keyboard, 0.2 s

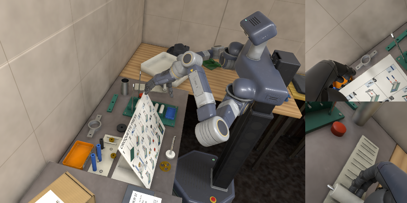R 185 901 1307, 8 100 0, -100 8 2, 19, tips 15 29 124, 24 63 125, 6 63 125, -10 40 61, -21 40 55. L 96 602 807, 0 100 0, 97 0 -23, 96, tips 15 12 123, 21 -106 124, 4 -106 125, -13 -107 122, -28 -104 102. Base. Camera 1744, 7 63 77, 99 -10 0

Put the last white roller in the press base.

R> r5 s1 x15 ring 0 0 -1 little 0 0 -1
